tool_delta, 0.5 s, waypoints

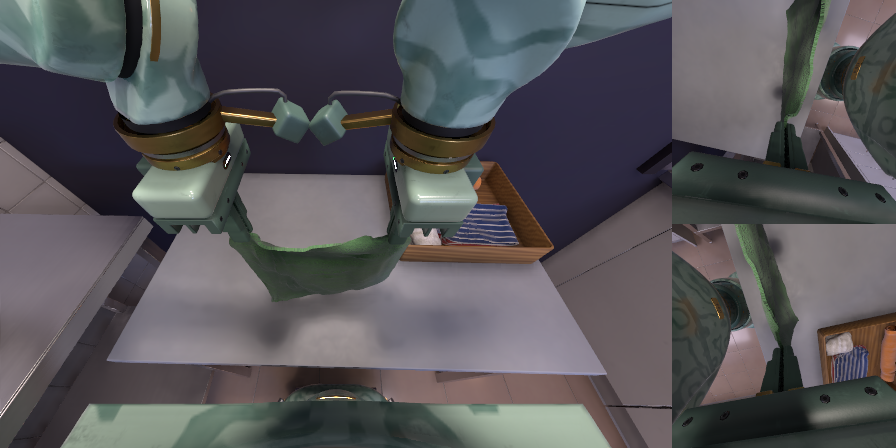R 77 227 165, 1 100 3, 1 -3 100, 3. L -120 227 168, 0 100 3, 0 3 -100, 3. Base. Head 0 52. Camera 1337, 0 79 62, 100 0 0

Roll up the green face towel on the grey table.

R500500500500500500497 L500500500500500500498 B500500500 E501500
